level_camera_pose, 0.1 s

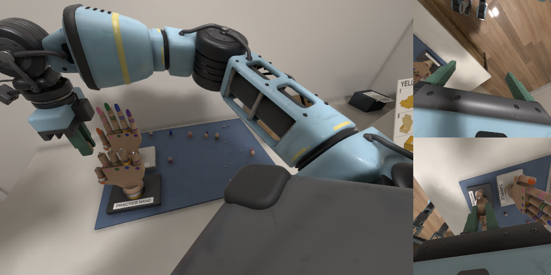R -276 267 284, -1 100 4, -23 -4 97, 15. L -262 120 -103, 0 100 0, -61 0 -79, 110. Base. Head -52 40. Camera 487, 0 64 77, 100 0 0
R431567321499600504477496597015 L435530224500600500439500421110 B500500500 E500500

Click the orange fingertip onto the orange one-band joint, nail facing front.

R430571320499600504480496598000 L435530225
